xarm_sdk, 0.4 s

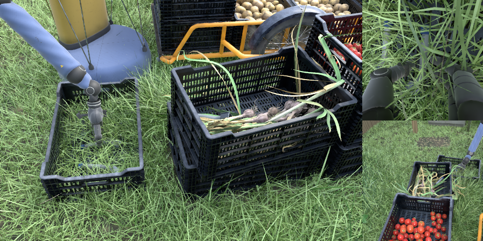R 417 -443 40, 27 -28 -92, -74 55 -38, 35, tips 0 -30 176, 15 28 178, -15 27 178. Camera 1357 -1058 1251, -42 57 -71, 79 61 2
arm.set_servo_cartesian([416.8, -442.8, 40.0, -157.4, -3.6, -128.0])
arm.set_gripper_position(193)
arm.move_thumb(0.0, -29.6, 176.2)
arm.move_index(15.2, 27.8, 178.2)
arm.move_middle(-15.2, 27.1, 177.6)

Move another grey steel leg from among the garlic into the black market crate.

arm.set_servo_cartesian([417.0, -443.1, 39.4, -157.4, -3.7, -127.9])
arm.set_gripper_position(204)
arm.move_thumb(0.0, -29.7, 176.2)
arm.move_index(15.2, 28.0, 178.1)
arm.move_middle(-15.2, 31.2, 179.6)
